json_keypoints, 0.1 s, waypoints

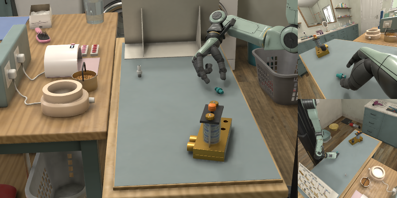R 334 -93 63, -7 70 -71, 99 11 1, 29, tips 19 23 149, 19 90 150, 8 52 89, -13 48 80. Base. Camera 1059 1447 808, -26 -86 -44, -95 31 -3
{"arm": {"points": [342.7, -177.6, 147.7, 309.7, -96.0, 62.6, 358.3, -90.4, 63.2], "thumb": [19.2, 23.1, 148.7], "index": [19.1, 90.0, 150.3], "middle": [8.2, 52.2, 89.1], "ring": [-13.5, 48.3, 79.7]}, "base": [0.0, 0.0, 0.000]}

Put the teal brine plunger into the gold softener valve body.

{"arm": {"points": [341.1, -177.4, 145.8, 306.0, -96.4, 60.9, 354.8, -90.1, 60.9], "thumb": [19.1, 23.2, 148.7], "index": [19.0, 89.5, 150.2], "middle": [8.1, 52.3, 89.3], "ring": [-13.5, 48.0, 80.3]}, "base": [-0.1, 0.0, -0.001]}
